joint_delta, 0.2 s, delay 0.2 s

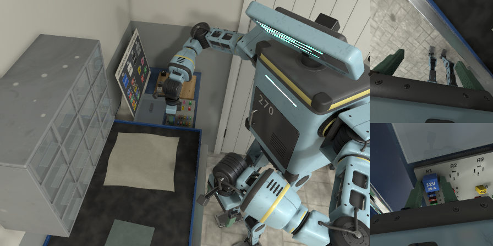R joints 58 73 -80 113 68 -69 73, 330 -388 40, -1 0 -100, -50 -86 0, 37. L joints 95 46 -84 111 90 -95 65, 415 208 252, 0 0 -100, 0 -100 0, 110. Torso joints 518. Base. Camera 727 544 1098, -31 -61 -73, -91 41 5

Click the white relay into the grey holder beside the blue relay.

R514542519514536485464500 L500499500500500500501500 B500500500
